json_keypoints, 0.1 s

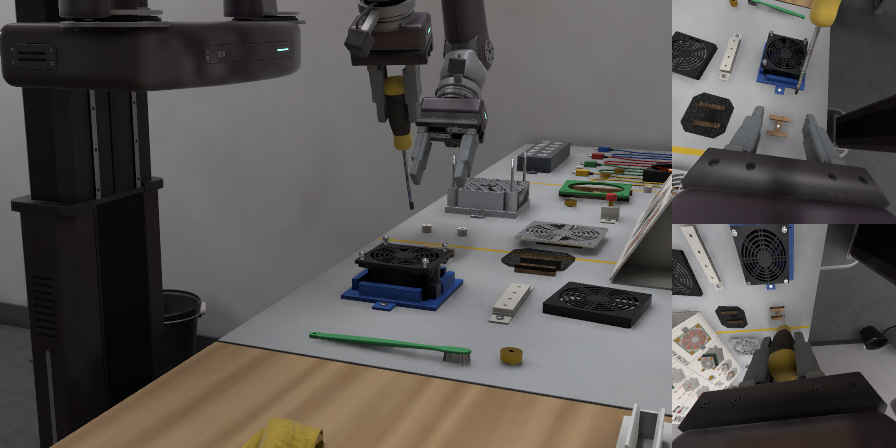R 354 2 1047, -1 38 -93, -99 -12 -3, 30. L 372 127 942, 1 -67 -74, -100 0 -1, 55. Base. Camera 731 -1068 1163, -39 89 -23, 92 40 0
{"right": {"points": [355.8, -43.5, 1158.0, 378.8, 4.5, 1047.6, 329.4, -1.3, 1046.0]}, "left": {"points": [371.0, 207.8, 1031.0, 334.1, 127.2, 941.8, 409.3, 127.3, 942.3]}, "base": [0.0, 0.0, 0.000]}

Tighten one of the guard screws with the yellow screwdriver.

{"right": {"points": [350.7, -34.4, 1169.8, 358.0, 3.9, 1055.8, 341.0, -6.3, 1053.1]}, "left": {"points": [371.1, 207.9, 1031.3, 334.3, 127.3, 942.1, 409.5, 127.4, 942.6]}}
